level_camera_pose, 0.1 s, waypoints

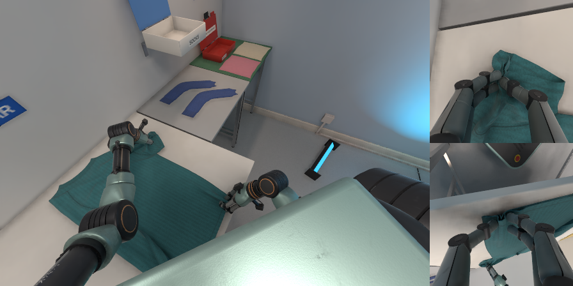R 44 665 196, -55 83 2, -41 -25 -88, 15, tips 0 -15 144, 12 17 146, -12 18 146. L -342 657 501, -4 85 53, 86 30 -42, 0, tips 0 5 143, 12 -8 145, -12 -10 145. Base. Head -22 54. Camera 1485, 0 81 59, 100 0 0
R511666299445583502459475412015t500500500i500500500m500500500 L414664375496585553586530458000t500500500i500500500m500500500 B500500500 E500500

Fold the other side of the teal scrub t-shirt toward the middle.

R511667298445583501459474412000t500507499i500492497m500492498 L414664375497586552586529458001t500494497i500506498m500507498
